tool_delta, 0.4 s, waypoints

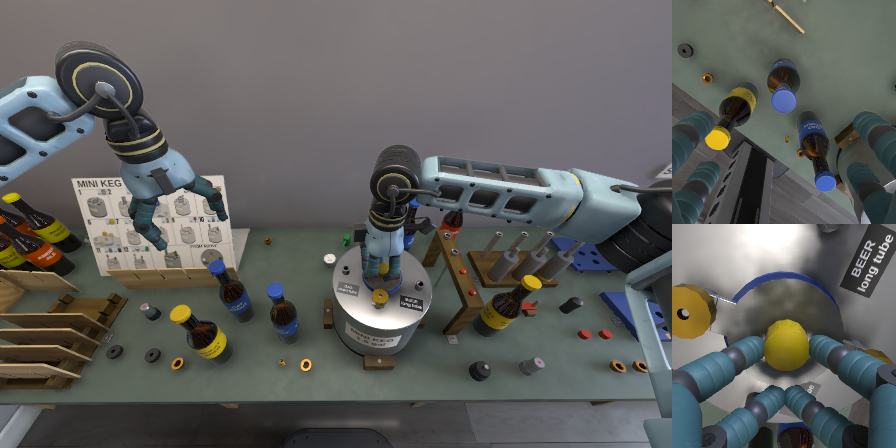R 81 412 282, -2 100 -3, 12 -3 -99, 24, tips 18 -18 131, 19 22 131, -19 7 130, -19 -6 130. L -259 296 298, 0 100 0, 75 0 66, 86, tips 19 51 131, 19 -51 131, -19 -51 131, -19 51 131. Base. Head 0 45. Camera 1369, 0 71 70, 100 0 0

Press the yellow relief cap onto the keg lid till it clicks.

R500500499500500500512t500492500i500508500m500511500r500489500 L500500500500500500500t500501500i500500500m500501501r500499500 B500500500
